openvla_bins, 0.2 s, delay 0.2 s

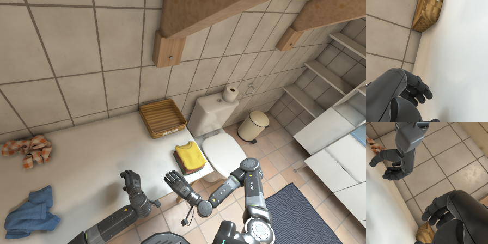R -69 300 932, -52 -19 84, -54 -68 -49, 34, tips 15 22 125, 21 71 125, 4 71 125, -12 71 121, -28 74 109. L -283 305 908, -70 28 65, -9 88 -47, 34, tips 15 -22 125, 21 -71 126, 4 -72 126, -12 -72 122, -28 -74 110. Base. Camera 994, 23 -60 -76

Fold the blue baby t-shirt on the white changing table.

128 128 128 128 128 128 92 128 128 128 128 128 128 128 128 128 128 128 128 128 128 128 95 132 121 111 137 121 91 128 128 128 128 128 128 128 128 128 128 128 128 128 128 128 128 128 128
